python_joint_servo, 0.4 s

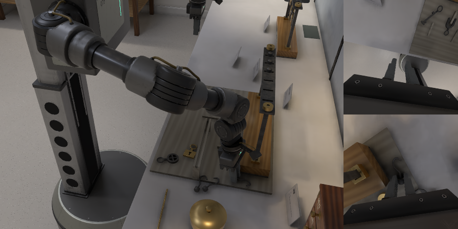R joints 86 23 -122 76 -53 -7 -18, 618 -257 765, 20 -6 -98, -29 -96 0, 17. L joints 125 50 -127 139 -68 8 -8, 375 329 982, 0 0 -100, -1 -100 0, 24. Torso joints 727. Base. Camera 578 -1038 1647, -17 75 -64, 97 23 1
right.servo_j([1.500, 0.398, -2.127, 1.327, -0.924, -0.127, -0.312])
right.gripper.move(0.017)
left.servo_j([2.186, 0.880, -2.217, 2.419, -1.191, 0.139, -0.138])
left.gripper.move(0.024)
torso.move(0.727)
base.move(0.000, 0.000, 0.000)

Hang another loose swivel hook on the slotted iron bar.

right.servo_j([1.502, 0.399, -2.126, 1.330, -0.926, -0.128, -0.311])
right.gripper.move(0.015)
